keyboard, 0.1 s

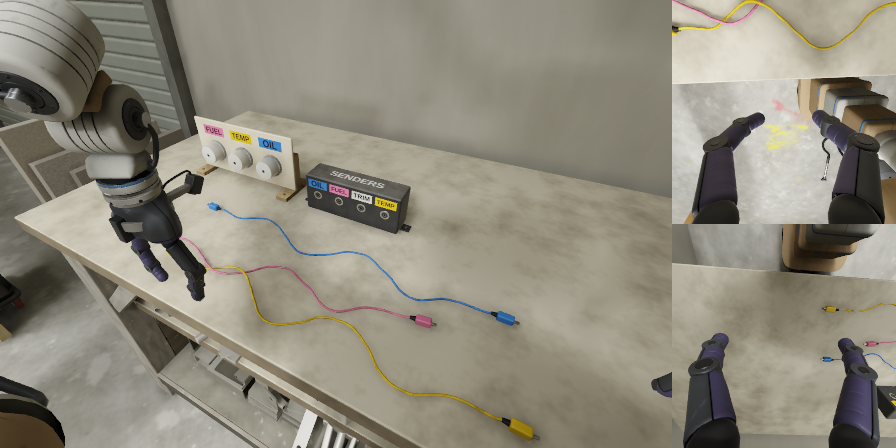R 360 285 101, 2 100 6, -89 -1 45, 126, tips 0 -74 146, 0 74 147. L -232 351 313, 0 100 0, 88 0 -47, 56, tips 0 42 146, 0 -31 147. Base. Head 28 38. Camera 494, 0 62 79, 100 0 0

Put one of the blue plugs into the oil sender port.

R> d19 r1 s12 L> x12 thumb 0 -5 0
